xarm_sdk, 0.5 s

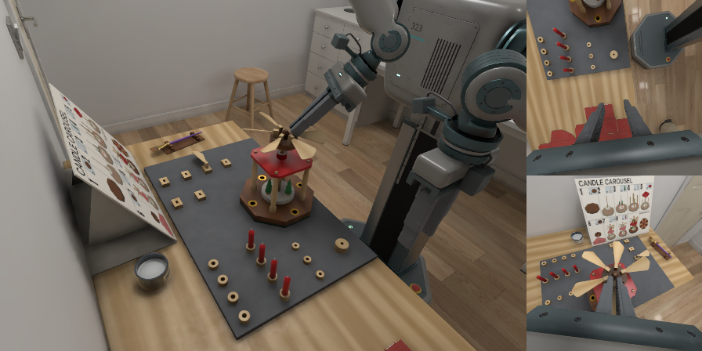R 521 -16 242, 55 -31 -78, -49 -87 0, 8. L 520 332 224, 1 0 -100, -100 -1 -1, 45. Base. Camera 952 495 622, -44 -65 -62, -85 52 6
right.set_servo_cartesian([520.9, -16.3, 242.2, 179.7, -39.0, -29.1])
right.set_gripper_position(52)
left.set_servo_cartesian([519.6, 331.6, 224.3, -179.6, 0.1, -89.6])
left.set_gripper_position(296)
base.move(0.0, 0.0, 0.0)

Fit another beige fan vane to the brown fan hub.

right.set_servo_cartesian([522.3, -17.5, 253.1, 179.7, -39.0, -29.2])
right.set_gripper_position(151)
left.set_servo_cartesian([520.0, 331.4, 224.0, -179.6, 0.1, -89.6])
